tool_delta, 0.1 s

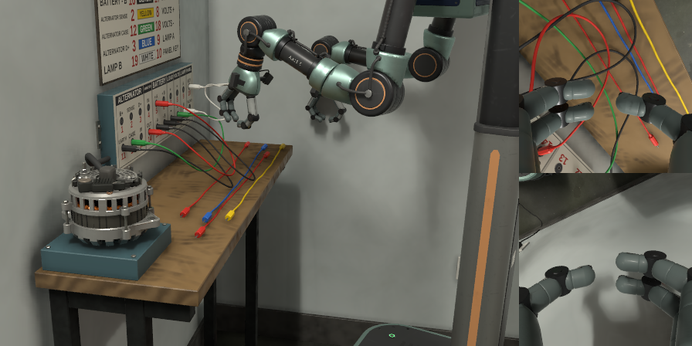R 217 440 1970, 6 99 13, -84 -2 54, 17, tips 0 -18 129, 12 17 130, -12 17 130. L -55 346 1508, -22 96 15, 62 25 -75, 18, tips 0 18 129, 12 -17 131, -12 -17 130. Base. Camera 501, 0 30 95, 100 -1 0

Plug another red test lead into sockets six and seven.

R500500500500500500501t500500500i500500500m500500500 L498507500498499497499t500500500i500500500m500499500
